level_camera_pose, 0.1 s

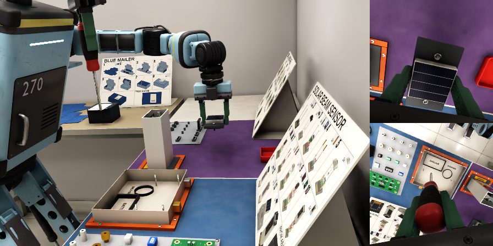R -200 28 751, 2 100 1, -40 0 91, 29. L 69 304 1055, 1 100 1, 98 -1 -18, 59. Base. Camera 428, -2 28 96, 100 9 0
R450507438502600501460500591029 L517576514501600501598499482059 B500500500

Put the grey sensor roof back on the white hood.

R450507438502600501460500591000 L509567512501600501598499482055
